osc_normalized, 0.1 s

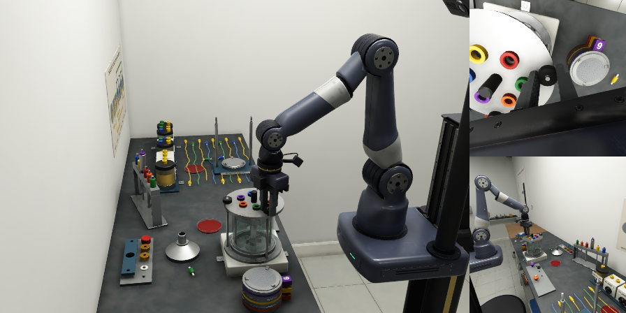R 418 26 1066, 0 -1 -100, -47 88 0, 27. Base. Camera 674 1135 1713, -13 -91 -39, -99 14 0

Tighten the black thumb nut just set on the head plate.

[0.000, 0.000, 0.000, 0.002, 0.006, -0.361, 0.62, 0.000, 0.000, 0.000]
